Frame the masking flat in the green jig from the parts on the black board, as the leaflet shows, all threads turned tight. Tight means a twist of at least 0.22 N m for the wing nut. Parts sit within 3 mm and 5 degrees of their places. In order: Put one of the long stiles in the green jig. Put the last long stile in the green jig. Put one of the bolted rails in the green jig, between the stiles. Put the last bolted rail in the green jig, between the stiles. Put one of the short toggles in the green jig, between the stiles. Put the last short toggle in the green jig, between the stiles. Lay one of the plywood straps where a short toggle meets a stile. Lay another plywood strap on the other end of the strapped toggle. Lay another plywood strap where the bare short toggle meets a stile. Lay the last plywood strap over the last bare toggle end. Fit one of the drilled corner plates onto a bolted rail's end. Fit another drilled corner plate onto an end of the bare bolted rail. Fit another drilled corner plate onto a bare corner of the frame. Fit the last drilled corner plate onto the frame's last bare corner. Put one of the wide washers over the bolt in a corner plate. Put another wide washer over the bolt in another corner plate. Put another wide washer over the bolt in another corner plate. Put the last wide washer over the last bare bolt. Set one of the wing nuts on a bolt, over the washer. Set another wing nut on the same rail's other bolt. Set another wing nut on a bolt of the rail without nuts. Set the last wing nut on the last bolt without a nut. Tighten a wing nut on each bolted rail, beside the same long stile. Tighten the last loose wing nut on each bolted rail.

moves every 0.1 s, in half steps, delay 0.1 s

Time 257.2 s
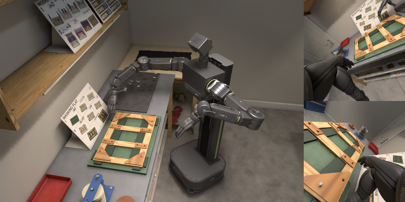C537 R422782604500600500481500402081t513473593i517605594m503606595r489606592l476600576e476727680 L540753510500600500597500523081t513510603i518411604m503410605r489410602l476412586e635728508

hold
Ri500500501m500499501
Rt500503503i499496504m500483504r500492504l499501499
Rt502508506i497490507m500452498r500462506l501484510
Rt501513508i496486508m501440480r501435486l504453510
Rt501513507i497487506m502450468r502438466l506436488
Rt501509505i498492504r501464460l505450464
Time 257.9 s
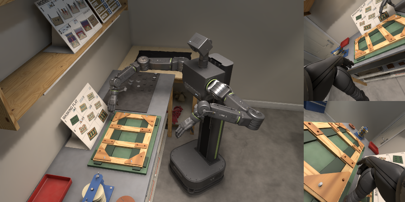C537 R423782604500600500481500402079t514482600i514594601m504552587r491555591l478570589e476727680 L540753510500600500597500523081t513510603i518411604m503410605r489410602l476412586e635728509

Rl503477465
Rt499502501m500498494r501499492l501496483
Rm500499495r501500498l500500495
R503498512500502500500t498509501i500495502r500500498l500500497
R505498532500508500500t499512497i500490499
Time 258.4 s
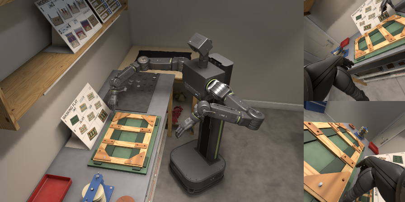C537 R423782604500600500481500402061t513489603i513589604m505537564r492534558l482533552e476727680 L540753510500600500597500523081t513510603i518411604m503410605r489410602l476412586e635728509

R508498561500514500500t500511496i500489496r500500498
R512498595500524500500t500511489i500489490
R516498621500530500500t500512488i500489487
R518500637500534500500t500512491i500490491
R520500643500534500500t500507497i500495498e554486621
